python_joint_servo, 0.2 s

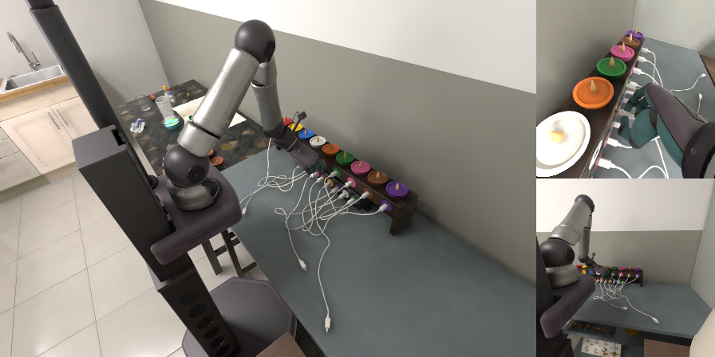R joints -3 49 19 114 89 -56 15, 517 12 101, 46 0 -89, 0 -100 0, 2, tips 18 35 107, 18 58 108, 7 45 63, -10 43 56, -22 42 51. Torso joints 777. Base. Camera -40 -634 801, 35 67 -65, 82 -55 -13
arm.servo_j([-0.058, 0.856, 0.331, 1.992, 1.556, -0.982, 0.261])
arm.gripper.move(0.002)
arm.move_thumb(0.018, 0.035, 0.107)
arm.move_index(0.018, 0.058, 0.108)
arm.move_middle(0.007, 0.045, 0.063)
arm.move_ring(-0.010, 0.043, 0.056)
arm.move_little(-0.022, 0.042, 0.051)
torso.move(0.777)
base.move(0.000, 0.000, 0.000)

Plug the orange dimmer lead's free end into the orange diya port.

arm.servo_j([-0.060, 0.870, 0.337, 1.948, 1.610, -1.005, 0.237])
arm.gripper.move(0.000)
arm.move_thumb(0.021, 0.058, 0.091)
arm.move_index(0.023, 0.035, 0.090)
arm.move_middle(0.007, 0.044, 0.063)
arm.move_ring(-0.010, 0.044, 0.056)
arm.move_little(-0.021, 0.042, 0.051)
